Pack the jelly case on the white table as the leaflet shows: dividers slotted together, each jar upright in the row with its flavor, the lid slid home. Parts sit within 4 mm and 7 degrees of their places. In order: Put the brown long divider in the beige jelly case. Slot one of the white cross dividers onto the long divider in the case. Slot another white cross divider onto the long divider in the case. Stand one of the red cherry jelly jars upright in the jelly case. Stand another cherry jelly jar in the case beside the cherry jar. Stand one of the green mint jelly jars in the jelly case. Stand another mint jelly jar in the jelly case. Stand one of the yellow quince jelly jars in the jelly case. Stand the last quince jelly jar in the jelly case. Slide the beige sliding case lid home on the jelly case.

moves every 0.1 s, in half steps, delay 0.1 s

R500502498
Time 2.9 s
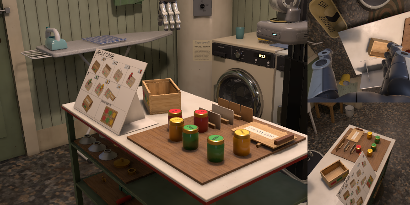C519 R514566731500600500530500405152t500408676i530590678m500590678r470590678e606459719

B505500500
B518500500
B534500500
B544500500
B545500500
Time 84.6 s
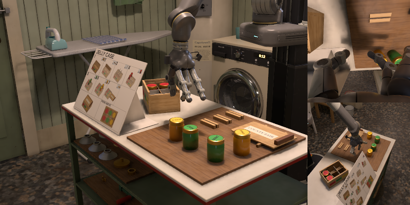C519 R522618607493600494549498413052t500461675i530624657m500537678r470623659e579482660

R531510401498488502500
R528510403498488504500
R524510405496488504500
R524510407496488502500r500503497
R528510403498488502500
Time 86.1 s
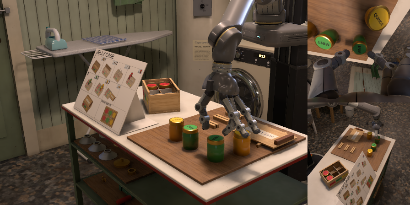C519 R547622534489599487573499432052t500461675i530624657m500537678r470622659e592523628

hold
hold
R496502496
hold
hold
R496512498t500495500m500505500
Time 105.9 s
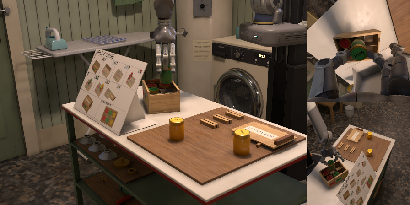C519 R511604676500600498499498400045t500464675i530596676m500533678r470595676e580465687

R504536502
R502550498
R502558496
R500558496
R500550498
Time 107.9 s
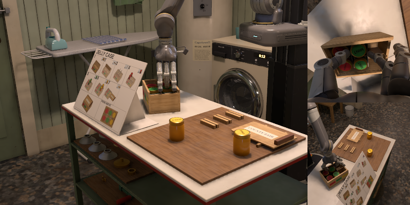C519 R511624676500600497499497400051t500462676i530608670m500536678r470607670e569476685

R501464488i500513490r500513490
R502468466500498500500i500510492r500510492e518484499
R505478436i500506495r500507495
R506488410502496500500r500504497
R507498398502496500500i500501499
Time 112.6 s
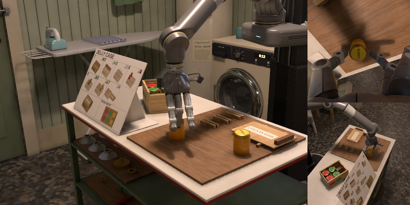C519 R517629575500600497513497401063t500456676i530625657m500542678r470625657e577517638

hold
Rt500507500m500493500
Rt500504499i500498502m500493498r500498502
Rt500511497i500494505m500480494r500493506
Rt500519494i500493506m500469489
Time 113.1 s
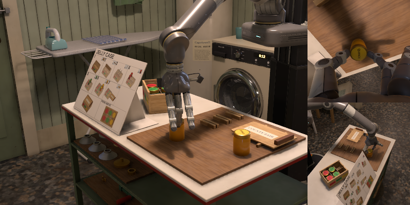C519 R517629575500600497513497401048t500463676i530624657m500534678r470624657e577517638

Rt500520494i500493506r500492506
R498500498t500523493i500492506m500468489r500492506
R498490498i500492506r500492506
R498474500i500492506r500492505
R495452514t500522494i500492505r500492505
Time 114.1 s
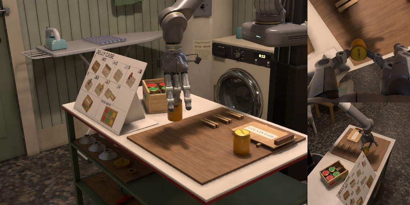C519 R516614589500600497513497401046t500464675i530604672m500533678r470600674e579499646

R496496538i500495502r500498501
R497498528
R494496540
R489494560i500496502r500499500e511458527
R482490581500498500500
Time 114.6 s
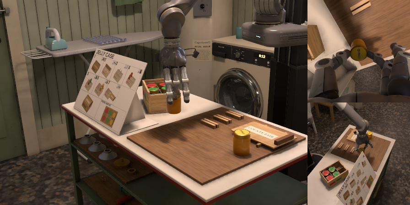C519 R516612601501600498514498401046t500464675i530597675m500533678r470598676e578490652

R478488595
R471488603r500498501
R469488603502500500500
R465488601502498500500
R463488598
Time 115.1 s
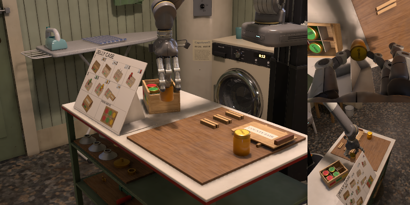C519 R509608629500600497515497401046t500464675i530594677m500533678r470595676e576480665

R464488592e498474544
R466488585502500500500
R473490567
R482492549
R493494530
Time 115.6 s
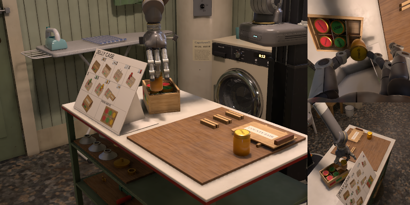C519 R499605654500600497516497401046t500464675i530594677m500533678r470595677e574475676

R497496512502498500500
R496500506
R494502504
hold
R498502498
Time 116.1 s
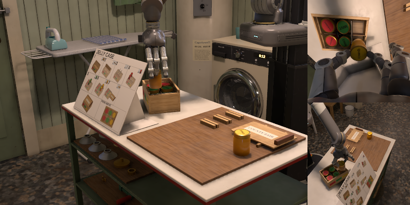C519 R498604658500600498516498401046t500464675i530594677m500533678r470595677e573474679

hold
hold
hold
hold
R502500500
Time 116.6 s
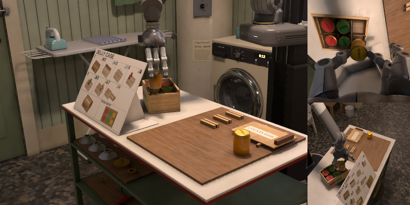C519 R498604657500600498516498401046t500464675i530594677m500533678r470595677e573475679

hold
hold
hold
hold
hold
hold
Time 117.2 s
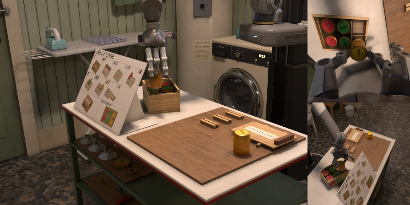C519 R498604658500600498516498401046t500464675i530594677m500533678r470595677e573474679

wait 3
R500510498
R498522498498500500500
R498538498
R500550500
R500556498
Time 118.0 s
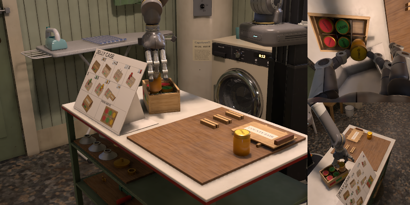C519 R498609658500600497516497401046t500464675i530594677m500533678r470595677e571476679

R500556498
R500550498
R500540500
R500528498
R500516498
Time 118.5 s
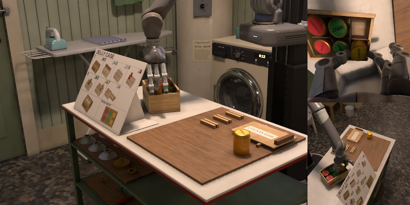C519 R498623658501600497516497401046t500464675i530594677m500533678r470595677e565484677

R502508498
R502504498
hold
hold
R500502498t500511498m500483496
Rt500499500m500499500
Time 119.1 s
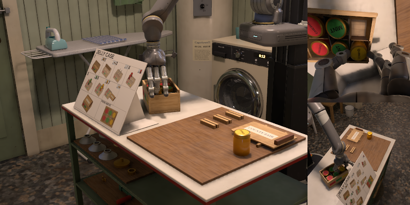C519 R498625658500600497516497401046t500464675i530594677m500533678r470595677e564485677

Rt500498500m500501500
Rt500498500m500502500
hold
Ri500513493m500502500r500512493
R500496498t500499500i500518490r500517491
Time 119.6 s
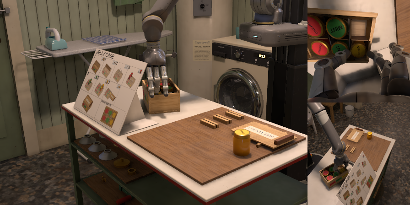C519 R498625658500600497516497401050t500462676i530594677m500535678r470595677e564485677

R500484498i500523486r500519489
R502474494500502500500i500516489m500501500r500518488e510482508
R507466488500504500500i500513490r500512491
R517468469502510500500r500510492
R535478444502520498500i500505495
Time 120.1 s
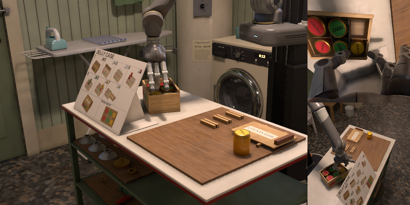C519 R498619657500600497515497401052t500462676i530619662m500537678r470619662e567481676

R548490422502526500500i500503497r500503497
R554498412500530500500r500502498
R556502410500530500500
R554504410502530500500r500504497
R554508408500532500500
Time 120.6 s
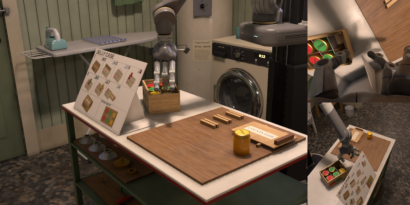C519 R511615637499600497490497401052t500461676i530624657m500537678r470622659e578479665

R554510408500532500500r500502498e540506456
R554510408500530498500e542510456
R552510408500530500500
R550512412500532500500
R550512412500532500500
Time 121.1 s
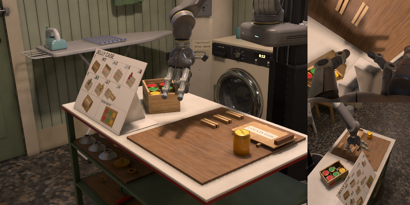C519 R527617611498600498460498408052t500461676i530624657m500537678r470625657e590483650

R548512414500530498500
R546510416498530498500
R548510414498532500500
R556510406500530500500e560526459
R558512405500530500500e560532459
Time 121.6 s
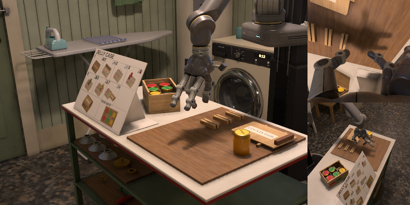C519 R541618587498600498434498425052t500461676i530624657m500537678r470625657e601491638

R554512406500530500500
R550510412500530500500
R552510412500530500500
R554510410498530500500
R550510416498528500500
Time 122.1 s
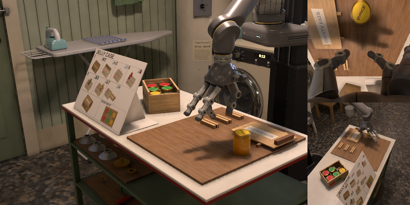C519 R557620562498600500414499448052t500461676i530624657m500537678r470625657e612504627

R541508428498524500500
R533508441500520500500
R522506455500514500500
R511506472498508500500
R505504486498504500500
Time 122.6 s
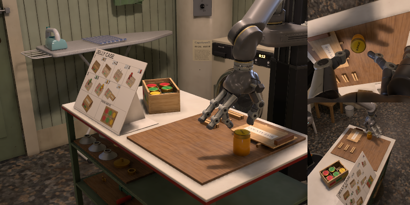C519 R568622544498600501405498468052t500461676i530624657m500537678r470625657e616518621

hold
R498504496
R498504496
hold
hold
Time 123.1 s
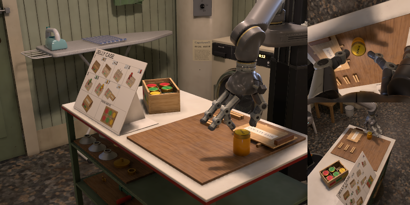C519 R569622542498600500405498470052t500461676i530624657m500537678r470625657e617519621

hold
hold
R496504498
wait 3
R496510498500502500500t500494500m500506500
R496520498
R496530498
R498534498
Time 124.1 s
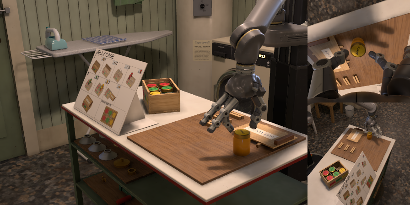C519 R569625542498600500404498471060t500457676i530624657m500541678r470625657e616520620

R498528498498500500500
R496518498
hold
R498504498
R498504498
hold
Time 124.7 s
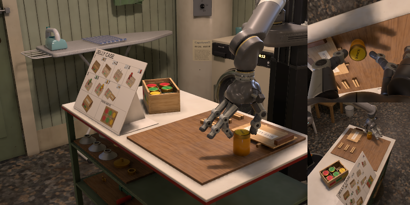C519 R569629542498600499404498471063t500456676i530624657m500542678r470625657e616523620

Rt500504500m500496500
Rt500512500m500488500
hold
Rt500507500m500493500
Rt500503499i500498502m500494498r500498502
Rt500510497i500495505m500481494r500493506
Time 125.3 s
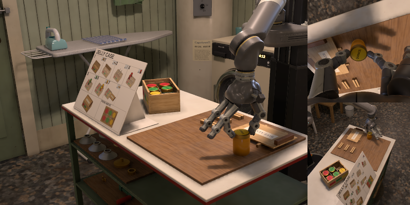C519 R569629542498600499404498471048t500463676i530624657m500535678r470625657e616523620

Rt500519494i500493506m500470489
Ri500492506r500493506
R498500498t500523493i500492506m500469489r500492506
R498488498i500492506m500469490r500492506
R496472502500502500500t500522494i500492505r500492506
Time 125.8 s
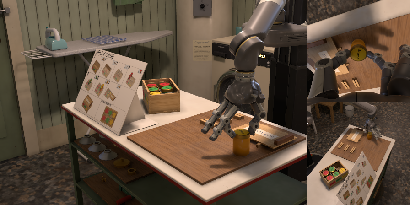C519 R569630542498600499404498471046t500464675i530616664m500533677r470617664e616523620

R489454518500508500500i500492505r500492505e522446509
R480442537500514500500i500492505m500468489e529430513
R469446557500522498500i500492505r500497502
R463460574502528498500i500492505r500496502
R456472586502532500500
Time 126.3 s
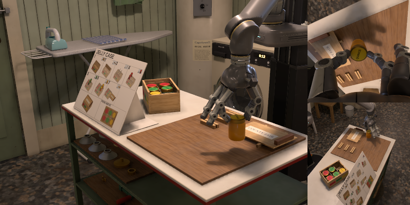C519 R565617550498600499402498481045t500464675i530604672m500533678r470606671e619510623

R456478590502534500500
R454482594502534500500i500498501r500497502
R452486594502536498500r500496502
R452488596502536498500e507456524
R451488598502536500500i500499500r500499500
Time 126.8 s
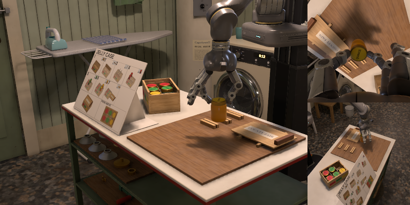C519 R553611575498600500401498514045t500464675i530598675m500533678r470601674e619494630

R454488596502536500500r500499500
R450488596502536500500i500499500r500498501
R452490596502536500500i500497501r500497501
R452488596502536500500
R452488596500536498500
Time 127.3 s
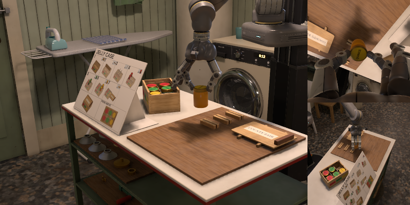C519 R540607603498600501412498547045t500465675i530596676m500533678r470597676e615486636

R451490598502536498500r500499500e489478520
R450488596502536500500e491482518
R452488594502536500500e485482519
R452490596502536500500e479484521
R451492598500536500500e477486521
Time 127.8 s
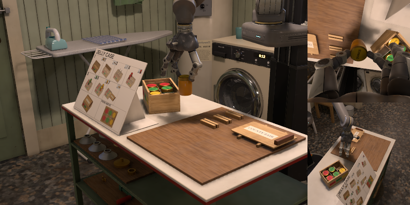C519 R528603630499600501434499575045t500464675i530595676m500533678r470595676e608482642

R452494592500536500500
R456498586502532500500
R463504572502526500500
R471510555500520500500
R482514533500512500500
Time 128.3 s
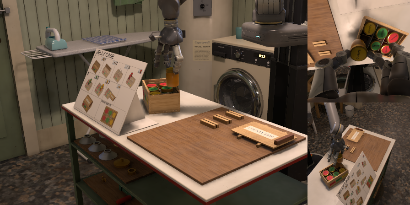C519 R516602655500600501461499592045t500465675i530595676m500533678r470595676e598482646

R491514514502506500500
R496508502
hold
hold
hold
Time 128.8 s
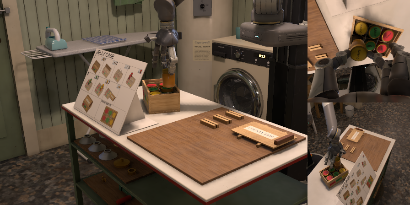C519 R513604661500600501466499594045t500465675i530595676m500533678r470595676e595483646

hold
hold
hold
R504502492
R504500494
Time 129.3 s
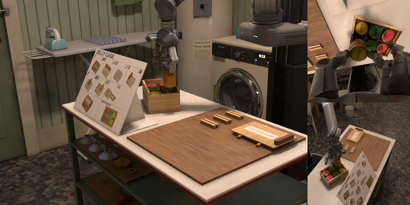C519 R514604660500600502466498594045t500465675i530595676m500533678r470595676e597483645

R502500496
hold
hold
hold
hold
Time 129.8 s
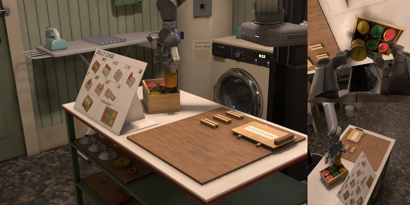C519 R515604659500600502466498594045t500465675i530595676m500533678r470595676e597483646

hold
hold
R494504502500502500500
R498502498
R500502496
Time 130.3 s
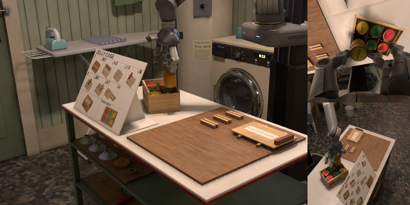C519 R514604660500600502467498594045t500465675i530595676m500533678r470595676e595483646

R498508498
R494516502502500502500
R494532500
R496546498
R498554496
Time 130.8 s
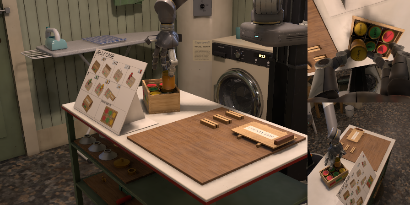C519 R513608661499600502467498594045t500465675i530595676m500533678r470595676e595485645

R500558498
R500554496
R498546496e484522493
R500532496
R500518498
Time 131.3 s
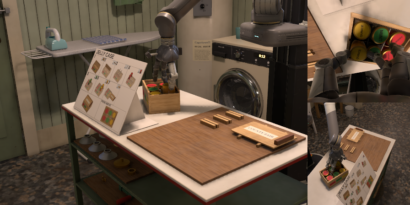C519 R513622661499600502467498594045t500465675i530595676m500533678r470595676e590493642

R498508498
hold
hold
hold
hold
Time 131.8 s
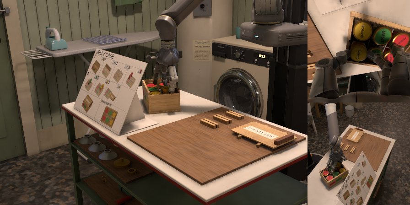C519 R513625661499600502467497594045t500465675i530595676m500533678r470595676e589495641

hold
R496504502
R494504504
hold
R494502500
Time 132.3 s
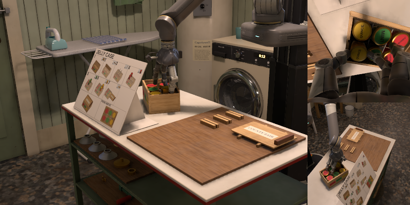C519 R513625661499600502467497594045t500464675i530595676m500533678r470595676e588495642

hold
hold
R496504500t500515496m500477493
Rt500504499m500493499
Rt500499500m500501500
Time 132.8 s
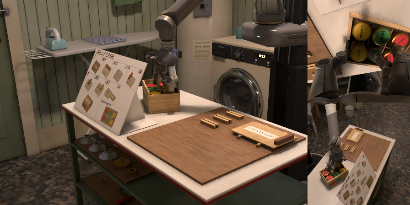C519 R513625661499600502467498594046t500464675i530595676m500533678r470595676e587495642

Rt500498500m500502500
hold
Ri500502499m500501500r500502499
R500500496t500499500i500515492m500501500r500515492
R500494494i500520489m500501500r500520489
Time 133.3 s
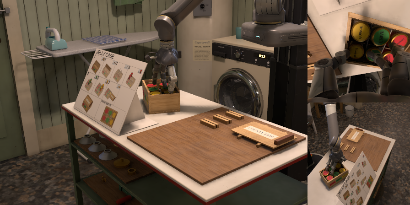C519 R512625662499600502467498594050t500462675i530595676m500535678r470595676e587495642

R500484494t500499500i500520488r500520488
R500474496i500515489m500501500r500516489
R500470498i500511491r500511492
R500478496i500508493r500507494
R502488494i500505496r500503497
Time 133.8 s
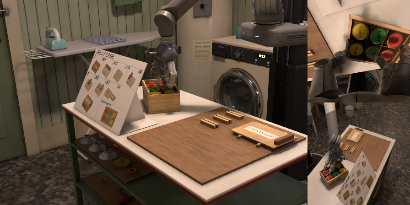C519 R512619662499600502467498594051t500462675i530619661m500536678r470621660e590491643

R500496496i500503498r500503497
Rr500503497
R498502498
hold
hold
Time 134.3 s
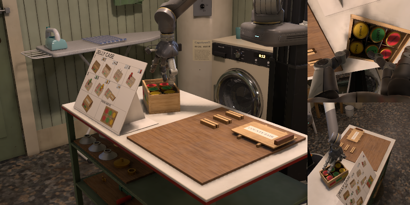C519 R512617661499600502467498594052t500462675i530625657m500536678r470621661e591490643

Rr500505495
Rt500496502i500498502m500504502r500503498
Rt500485505i500490508m500518504r500494504
Rt500467505i500480514m500531504r500487509
Rt500455501i500472518m500545500r500478515
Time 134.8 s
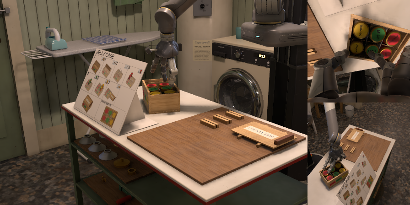C519 R513617661499600502467497594060t500458677i530622659m500541680r470620661e590490643

Rt500461497i500477513m500534497r500476513
Rt500473495i500483508r500481509
Rt500486496m500511497
Rt500492497
Ri500498501m500503499r500498501
